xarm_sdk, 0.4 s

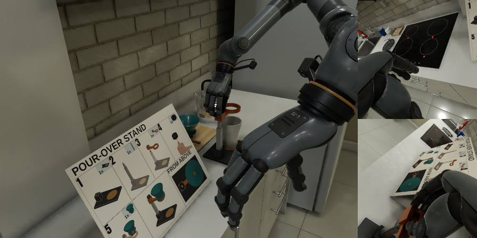R 405 -381 1025, 1 0 -100, 74 67 1, 22, tips 17 30 123, 25 68 125, 6 69 124, -14 62 121. L 575 194 1182, 0 0 -100, -100 0 0, 96, tips 17 13 122, 29 -106 123, 6 -107 125, -18 -107 121. Base. Camera 756 472 1466, -20 -87 -45, -97 25 -5
right.set_servo_cartesian([405.4, -381.1, 1025.0, 179.6, 0.6, 131.9])
right.set_gripper_position(192)
right.move_thumb(17.0, 30.1, 122.8)
right.move_index(25.4, 68.0, 124.5)
right.move_middle(5.6, 68.6, 124.3)
right.move_ring(-13.9, 62.2, 121.0)
left.set_servo_cartesian([574.6, 193.6, 1182.0, 179.9, 0.0, -89.9])
left.set_gripper_position(850)
left.move_thumb(16.9, 12.7, 122.0)
left.move_index(29.1, -106.0, 123.5)
left.move_middle(5.6, -106.9, 124.6)
left.move_ring(-18.0, -107.0, 121.0)
base.move(0.0, 0.0, 0.0)

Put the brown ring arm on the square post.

right.set_servo_cartesian([405.7, -381.2, 1019.6, 179.6, 0.6, 131.4])
right.set_gripper_position(61)
right.move_thumb(22.6, 63.5, 107.6)
right.move_index(23.5, 46.3, 117.3)
right.move_middle(5.6, 57.0, 120.0)
right.move_ring(-14.0, 62.2, 121.0)
left.set_servo_cartesian([574.5, 193.8, 1182.0, 179.9, 0.0, -89.9])
